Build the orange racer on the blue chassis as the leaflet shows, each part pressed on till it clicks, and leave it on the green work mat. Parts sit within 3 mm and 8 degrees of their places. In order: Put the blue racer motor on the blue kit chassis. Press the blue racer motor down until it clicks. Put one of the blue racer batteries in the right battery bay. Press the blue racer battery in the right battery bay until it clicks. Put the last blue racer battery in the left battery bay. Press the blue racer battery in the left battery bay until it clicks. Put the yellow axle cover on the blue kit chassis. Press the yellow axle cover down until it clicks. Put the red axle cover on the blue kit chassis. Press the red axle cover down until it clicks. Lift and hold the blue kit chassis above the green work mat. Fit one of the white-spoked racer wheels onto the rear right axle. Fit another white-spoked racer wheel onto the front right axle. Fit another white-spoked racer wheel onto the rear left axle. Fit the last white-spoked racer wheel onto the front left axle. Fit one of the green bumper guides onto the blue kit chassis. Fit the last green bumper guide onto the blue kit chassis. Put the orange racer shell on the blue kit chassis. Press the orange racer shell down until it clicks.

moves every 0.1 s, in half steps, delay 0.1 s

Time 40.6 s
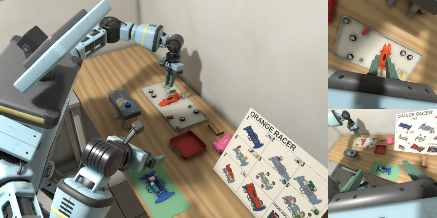C538 R486669417537561570584511447110e427690340 L505733594487599490439500580019e437666608

L512564599505524494500
L511568580503518495500
L508560556503512497500
L506546534
L504526513
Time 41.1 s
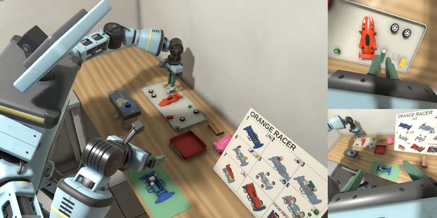C538 R486669417537561570584511447110e427690340 L507748613488599494451499587019e440672607

hold
hold
L500500500
L500502500
L498512499499502498500
L494522495
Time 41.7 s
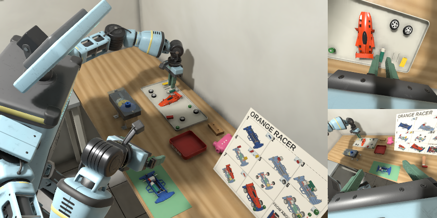C538 R486669417537561570584511447110e427690340 L507751614489599495452499588019e441674606

L494526495
L497526497499500498500
L498522499
L498518501
L500512500
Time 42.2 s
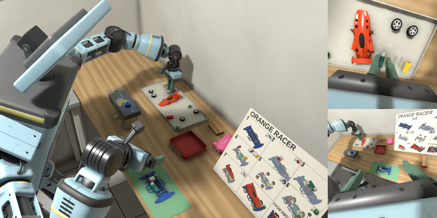C538 R486669417537561570584511447110e427690340 L506757614490599494452500588019e440676606

L500508500
hold
hold
L500500500500500500492
hold
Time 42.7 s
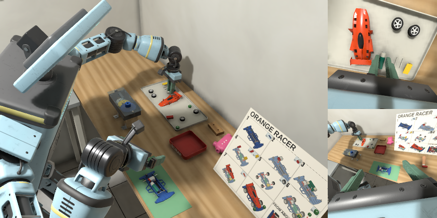C538 R486669417537561570584511447110e427690340 L506758614490599494452500588019e440677606

hold
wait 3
L500492500
L500484500
L500470500
L499460496
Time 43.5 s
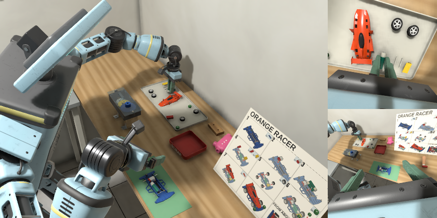C538 R486669417537561570584511447110e427690340 L506756614490599494452500588013e440676606

L498450480
L496446459501496502500e486470508
L493448427501486502500e490468507
L490454395501478502500
L488466381503472503500
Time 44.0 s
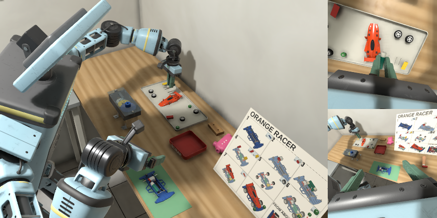C538 R486669417537561570584511447110e427689340 L506743604490599494448500586013e437669609

L489474378503468503500
L488482374503464503500
L487486372503460503500e529486479
L488490374503456503500e536484473
L486492375505454503500e544486464
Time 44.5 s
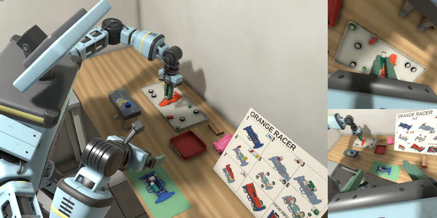C538 R486669417537561570584511447110e427690340 L503736570489599494424495565013e441666606

L486496375506454505500
L488500374504454505500
L488504374503452503500
L488502374505450503500e554490436
L486504375505452503500e555488425
